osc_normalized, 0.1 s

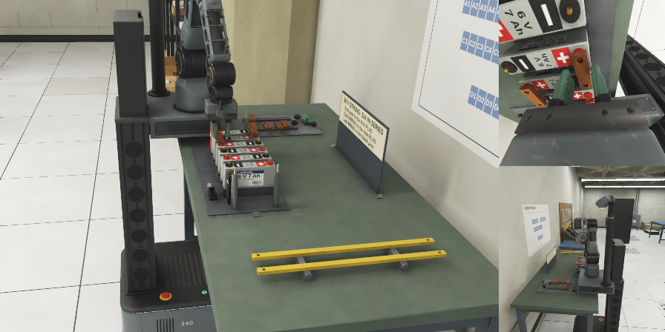R 109 -301 132, 0 0 -100, -100 0 0, 31. Base. Camera -141 -1825 739, 20 88 -42, 98 -21 4

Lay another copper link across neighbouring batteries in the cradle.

[0.065, 0.018, 0.060, 0.000, 0.000, 0.000, 0.27, 0.000, 0.000, 0.000]
